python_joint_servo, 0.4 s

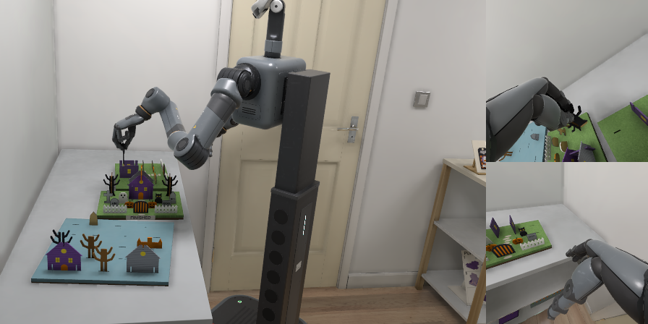R joints 26 72 -59 114 -135 27 -108, 430 -110 77, -10 52 -85, 99 2 -10, 96, tips 17 -13 122, 29 106 123, 6 107 125, -18 107 121. L joints -3 46 -18 131 2 -102 80, 462 344 198, 3 5 -100, -65 -76 -6, 0, tips 16 -41 123, 24 -54 125, 6 -54 124, -14 -42 57. Torso joints 808. Base. Camera -811 1639 764, 47 -82 -32, -85 -52 9
right.servo_j([0.453, 1.250, -1.029, 1.995, -2.357, 0.470, -1.879])
right.gripper.move(0.096)
right.move_thumb(0.017, -0.013, 0.122)
right.move_index(0.029, 0.106, 0.123)
right.move_middle(0.006, 0.107, 0.125)
right.move_ring(-0.018, 0.107, 0.121)
left.servo_j([-0.048, 0.796, -0.319, 2.283, 0.033, -1.773, 1.389])
left.gripper.move(0.000)
left.move_thumb(0.016, -0.041, 0.123)
left.move_index(0.024, -0.054, 0.125)
left.move_middle(0.006, -0.054, 0.124)
left.move_ring(-0.014, -0.042, 0.057)
torso.move(0.808)
base.move(0.000, 0.000, 0.000)

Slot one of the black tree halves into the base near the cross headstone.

right.servo_j([0.452, 1.250, -1.028, 1.997, -2.358, 0.471, -1.878])
left.servo_j([0.004, 0.741, -0.532, 2.124, -0.080, -1.617, 1.466])
left.move_thumb(0.022, -0.068, 0.110)
left.move_index(0.023, -0.038, 0.117)
left.move_middle(0.006, -0.041, 0.117)
left.move_ring(-0.013, -0.042, 0.058)
